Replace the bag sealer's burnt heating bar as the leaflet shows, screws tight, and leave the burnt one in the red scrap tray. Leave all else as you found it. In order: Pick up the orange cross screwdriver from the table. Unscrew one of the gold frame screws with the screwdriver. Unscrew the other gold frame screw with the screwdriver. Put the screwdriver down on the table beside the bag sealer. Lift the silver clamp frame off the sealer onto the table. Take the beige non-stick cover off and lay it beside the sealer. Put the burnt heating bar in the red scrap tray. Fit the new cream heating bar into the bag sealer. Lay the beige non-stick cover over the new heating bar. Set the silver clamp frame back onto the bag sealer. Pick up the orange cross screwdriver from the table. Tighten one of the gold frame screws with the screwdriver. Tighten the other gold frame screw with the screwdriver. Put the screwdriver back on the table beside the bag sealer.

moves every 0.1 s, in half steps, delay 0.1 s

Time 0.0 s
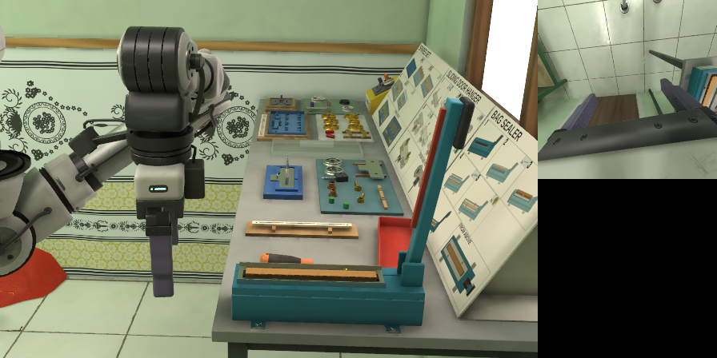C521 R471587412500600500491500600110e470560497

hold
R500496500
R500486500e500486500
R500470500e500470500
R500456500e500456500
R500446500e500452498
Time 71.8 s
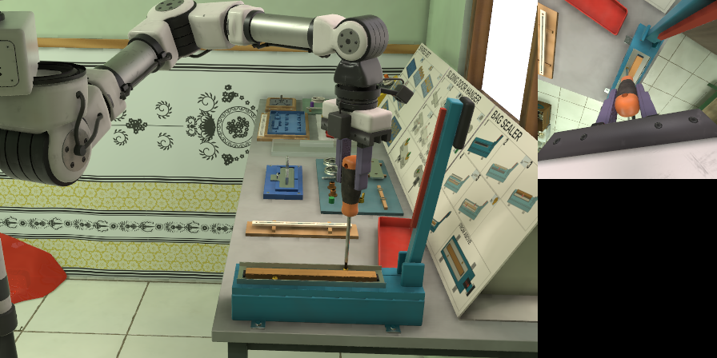C521 R533593494500600500576500434031e458539543

R500506502500372500500e501510504
R500506502500380500500
R500506502500422500500e499502502
R500506500500466500500
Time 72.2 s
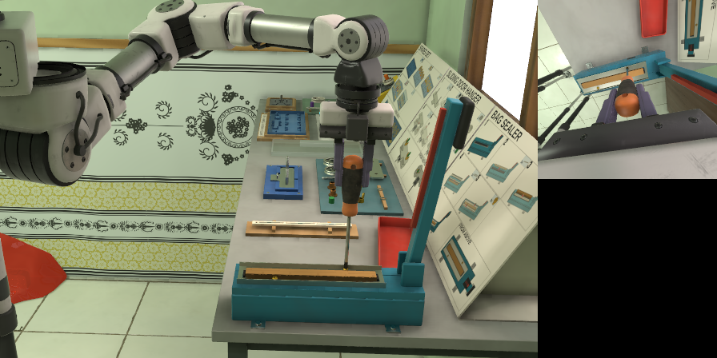C521 R533593495500600500599500511031e458539543

hold
hold
hold
R500496502
R500490502500506500500
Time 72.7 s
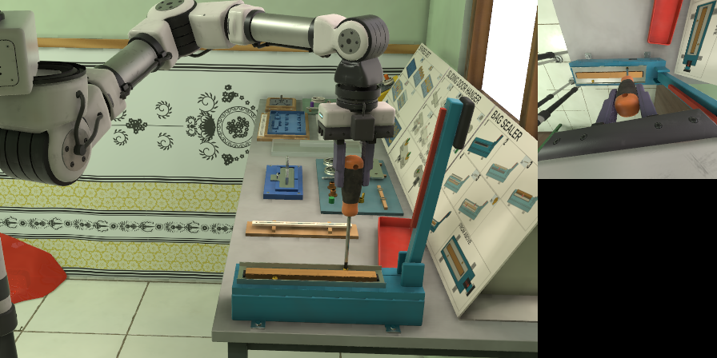C521 R533593495500600500598500517031e458539543

R500488500500548500500
R500494498500594500500
R501498498498618500500
R501500498498624500500
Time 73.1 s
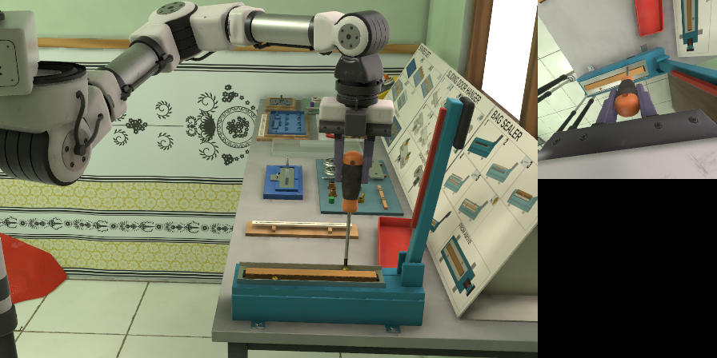C521 R533592494500600500594500465031e459543544

R501500498500624500500
R500500498500624498500
R500500498500624498500
R500500498500626500500e500508502
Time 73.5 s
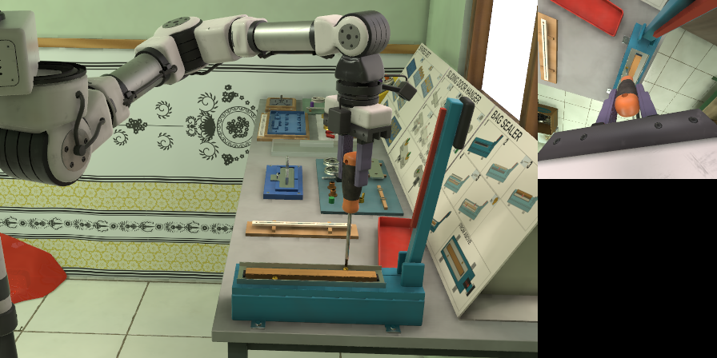C521 R533592494500600500534500406031e461549545

R500500498500626500500
R498498499500624500500e502504500
R498500499498624500500e496496501
R498498500500624500500
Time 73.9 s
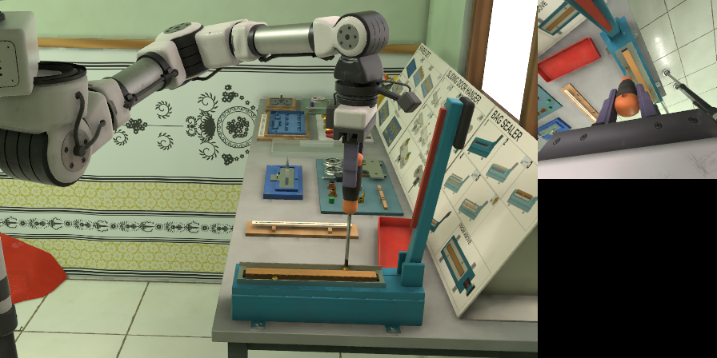C521 R533592494500600500449500414031e461549545

R498498500500626500500e500500500
R498500499500626500500e496496501
R498500500500624500500
R498500500500624500500e498498500
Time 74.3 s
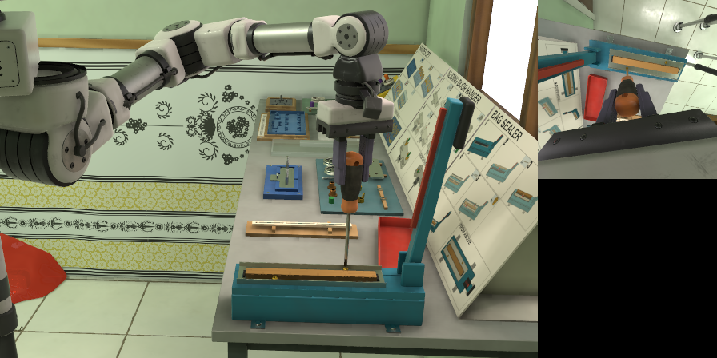C521 R533592494500600500401500484031e460550545

R500500502500626500500e498496500
R500500502500626500500
R500500502500624500500e498500500
R499500502500624500500e496498501
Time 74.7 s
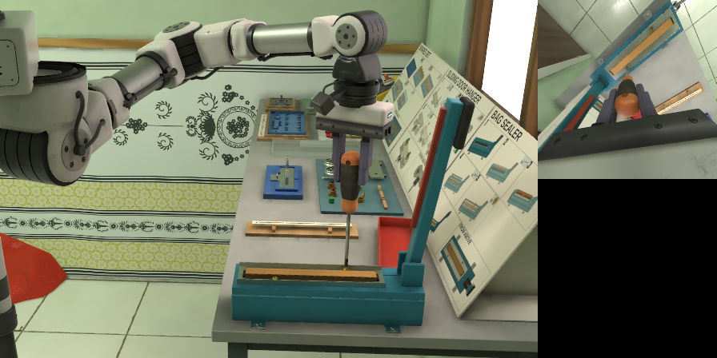C521 R533592494500600500425500566031e460550546

R499500502500624500500
R500506500500618500500e500498500
R502512501500576500500e496486499
R500512502500524500500e494486500
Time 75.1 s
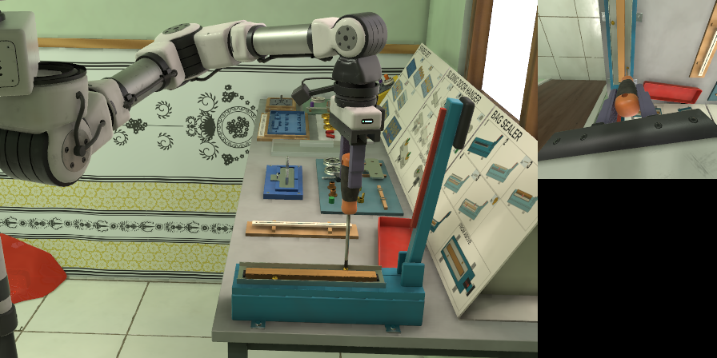C521 R533593495500600500490500599031e460549546

R498508500500458500500
R500506498500406500500
R500506498500380500500e495478495
R500506498500374502500
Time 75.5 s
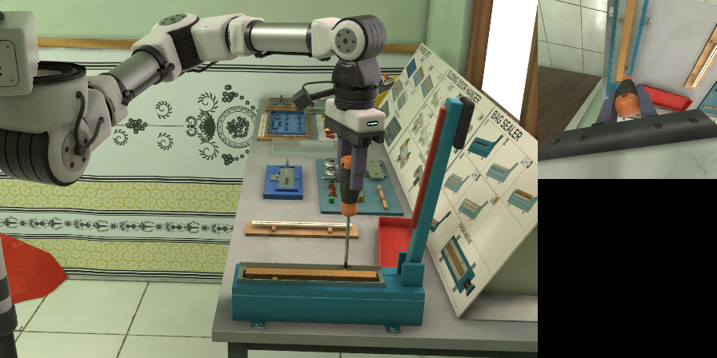C521 R533593494500600500443500582031e459545545

R500506500500372500500e495478495
R500506500500372500500
R500506500500372500500
R502506500500374502500e501496498
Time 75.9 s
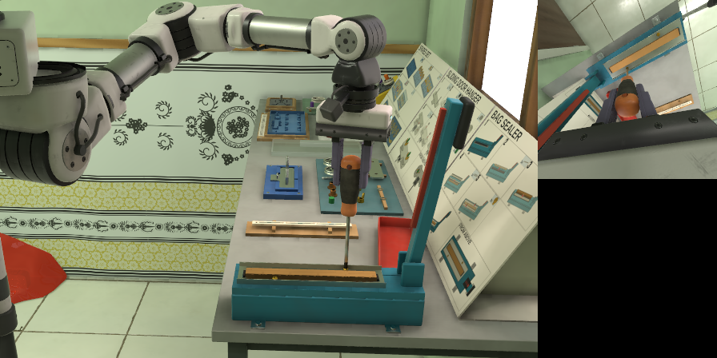C521 R533593494501600500400501509031e457540544

R502506500500374502500
R502506500500372502500e504508501
R500506500500372500500e500502500
R500506500500372500500e502508501
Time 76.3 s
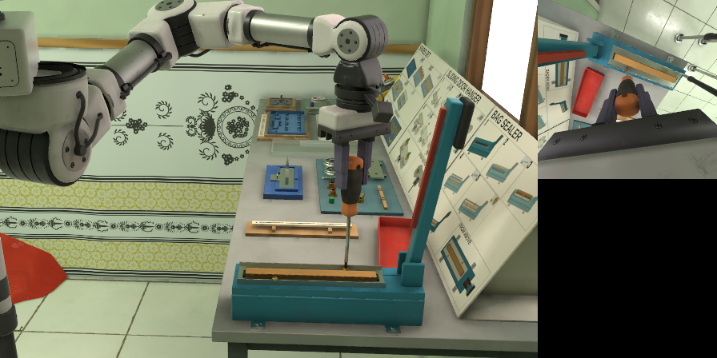C521 R533593494500600500429501430031e458540543

R502506501500372500500e500504502
R502506501498372500500e500500500
R502506501500374500500e500506502
R500506502500374500500
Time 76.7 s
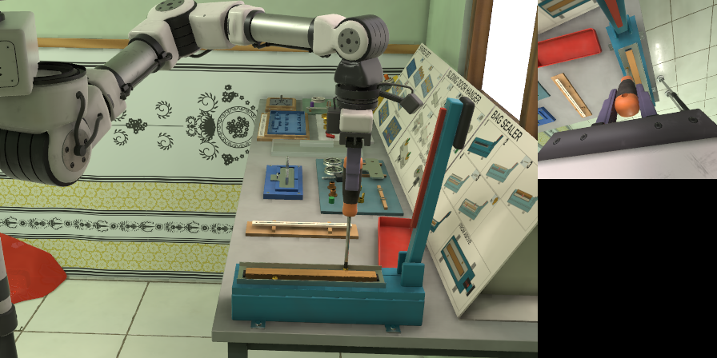C521 R533593494500600500509500400031e458540543

R500506502500372500500e501510504
R500506502500372500500
R500506502500372500500e498498500
R500506502500372500500e499508504
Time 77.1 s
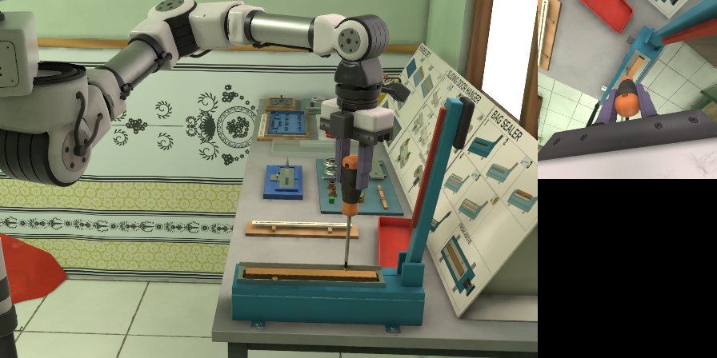C521 R533593494500600500582500443031e458539543

R498506500500374500500e500514506
R499506502500382500500
R500506500500422500500
R500506500500466500500
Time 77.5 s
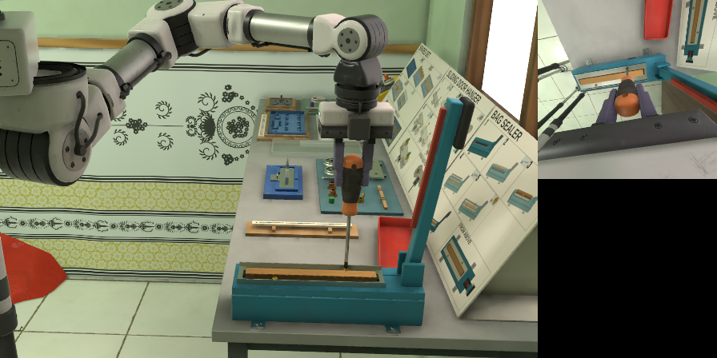C521 R533593495500600500599500514031e457538543

R500506500500492500500
hold
hold
R502496500
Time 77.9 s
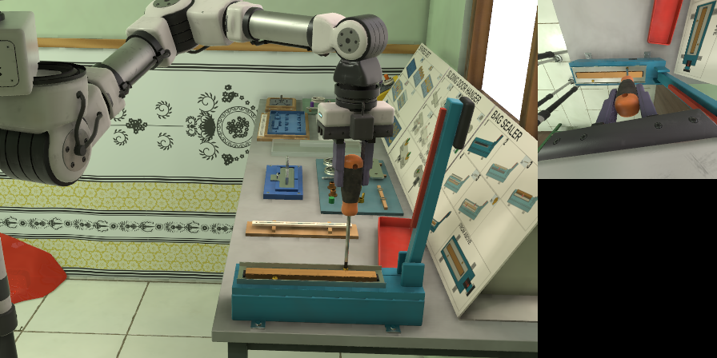C521 R533593495500600500598500517031e457538543

R502488500500506500500
R502488500500548500500
R500494498500594500500
R500500498500620500500e511544512
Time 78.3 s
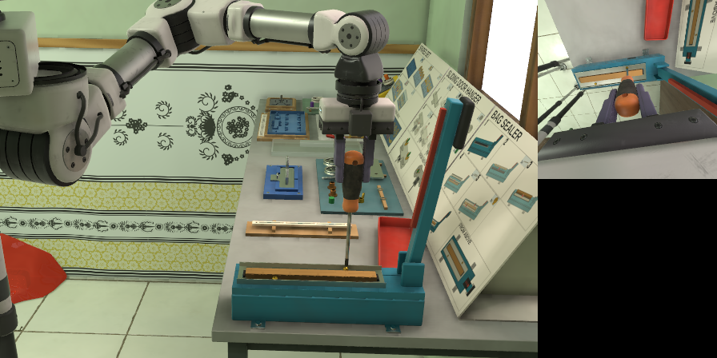C521 R533592494500600500599500486031e458540543

R501500498500624500500
R501500498500624500500
R500498498500624500500
R500500498500624500500
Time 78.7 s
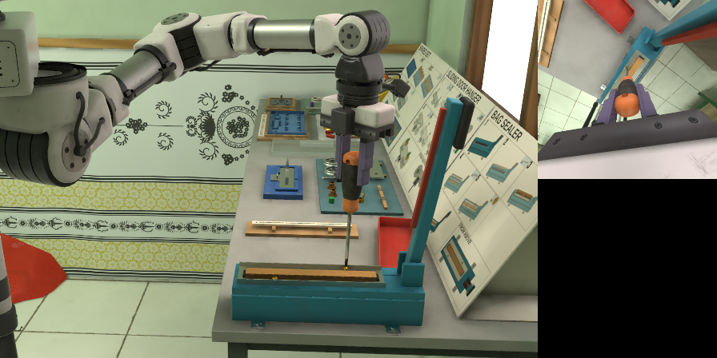C521 R533592494500600500553500415031e460547545

R500500498500624500500e503516503
R500500498500626500500e502502500
R498500499498626500500
R498500499498624500500e498498500
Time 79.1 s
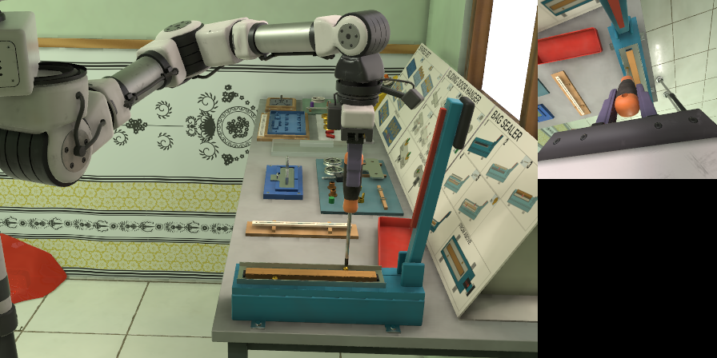C521 R533592494500600500469500405031e461550545

R498500500498624500500e496494501
R498498500500624500500
R498500500500626500500e498498500
R498500500500626500500
